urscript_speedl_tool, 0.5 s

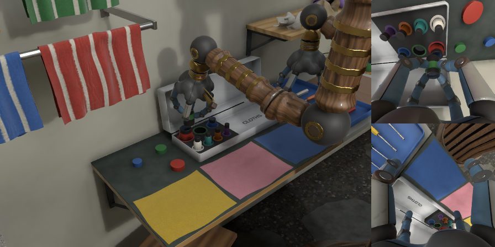R 390 590 1129, 0 100 0, -80 0 -60, 195, tips 0 -110 179, 109 0 179, 0 109 179, -109 0 179. L -16 620 1106, -19 93 32, -29 26 -92, 34, tips 0 27 178, 28 0 179, 0 -27 178, -26 0 178. Base. Camera 1541, -2 52 86, 100 5 0

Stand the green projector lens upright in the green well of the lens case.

speedl(in_tool([0.001, 0.000, 0.000, 0.00, 0.00, 0.00]), a=5) # right
rq_move(0) # right
set_thumb([0.000, 0.000, 0.000]) # right
set_index([0.000, 0.000, 0.000]) # right
set_middle([0.000, 0.000, 0.000]) # right
set_ring([0.000, 0.000, 0.000]) # right
speedl(in_tool([0.060, -0.074, 0.038, 0.02, 0.01, 0.04]), a=5) # left
rq_move(230) # left
set_thumb([0.000, 0.000, 0.000]) # left
set_index([0.000, 0.000, 0.000]) # left
set_middle([0.003, -0.002, 0.000]) # left
set_ring([0.000, 0.000, 0.000]) # left
set_base([0.000, 0.000, 0.000])
